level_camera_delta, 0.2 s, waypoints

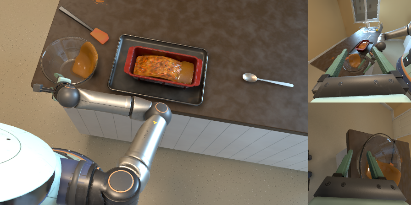R -307 1029 473, -42 73 54, 28 -47 84, 45. L -421 761 426, 94 16 29, 29 3 -96, 80. Camera 1995, 6 93 36, 100 -6 0

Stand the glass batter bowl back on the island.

R503497498500500500500 L500500500
